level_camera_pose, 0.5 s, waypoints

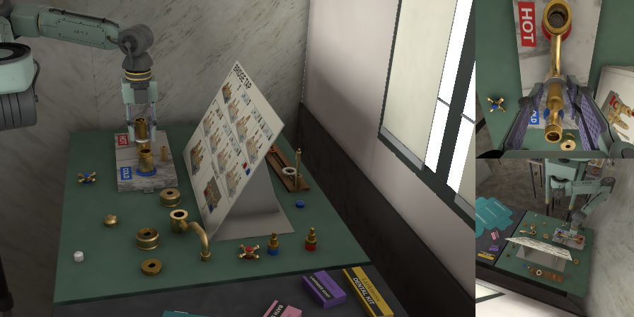R -235 610 1300, 0 100 0, 97 0 25, 37. Base. Camera 1456, 1 46 89, 100 -2 0
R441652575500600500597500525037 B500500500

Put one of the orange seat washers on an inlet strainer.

R441652575500600500597500525048
